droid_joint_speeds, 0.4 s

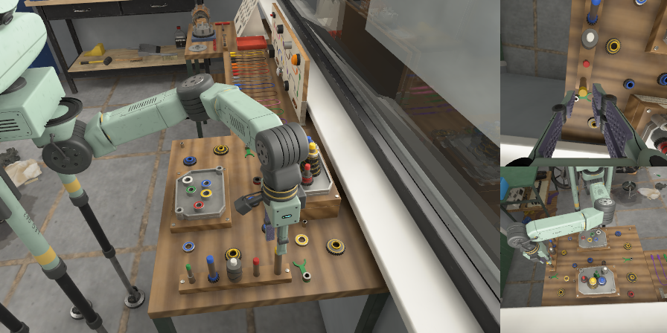R joints -7 105 83 78 77 100 101, 706 -325 140, 0 0 -100, -8 100 0, 29. Torso joints 618. Base. Camera 602 -745 708, 9 76 -65, 99 -15 -3

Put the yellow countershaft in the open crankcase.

[-0.02, -0.09, 0.07, 0.08, 0.07, -0.10, -0.03, 0.76, 0.000, 0.000, 0.000, 0.000]
